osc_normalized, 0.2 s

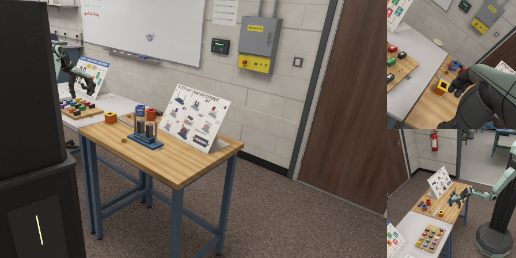R 559 -434 1105, 2 0 -100, 11 -99 0, 69, tips 19 12 149, 31 100 150, 8 100 150, -13 48 80. Base. Camera -904 105 1569, 66 -64 -40, -67 -74 7

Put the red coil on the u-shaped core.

[0.000, 0.000, 0.000, 0.000, 0.000, 0.000, -0.19, 0.000, 0.000, 0.000, 0.000, 0.000, 0.000, 0.000, 0.000, 0.000, 0.000, 0.000, 0.000, 0.062, 0.000, -0.025]
